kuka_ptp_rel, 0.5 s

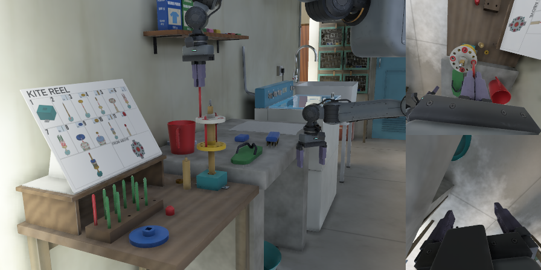R joints 9 -7 -40 76 -2 -87 42, 389 51 704, 0 0 -100, 0 -100 0, 94. L joints 1 130 -27 117 -49 25 70, 316 544 1057, -1 -1 -100, 72 70 -1, 7. Torso joints 443. Base. Camera -897 925 1147, 93 -30 -21, -31 -95 -3

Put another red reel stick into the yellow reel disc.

R: PTP_REL {A1 0.04, A2 -0.02, A3 0.01, A4 -0.20, A5 0.00, A6 0.16, A7 -0.01}
L: PTP_REL {A1 -8.48, A2 -7.34, A3 0.71, A4 -1.84, A5 3.63, A6 -8.82, A7 -0.02}
L: GRIP(0.3)
SET_torso({t1 0.9})
